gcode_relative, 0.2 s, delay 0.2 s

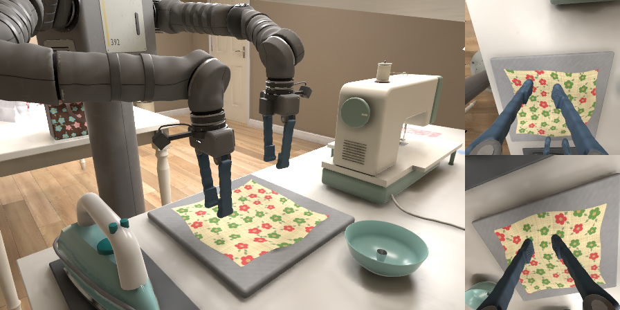R 515 -283 80, 7 3 -100, -81 58 -4, 36. L 584 -84 118, -1 0 -100, 76 -65 -1, 38. Camera 754 -794 386, -35 87 -34, 93 37 -1

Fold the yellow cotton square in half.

T1 G91 G1 X0.0 Y0.0 Z0.0 A0.0 B0.0 C0.0 S38.8
T2 G91 G1 X2.9 Y-2.0 Z-4.9 A-0.3 B0.2 C1.6 S37.8
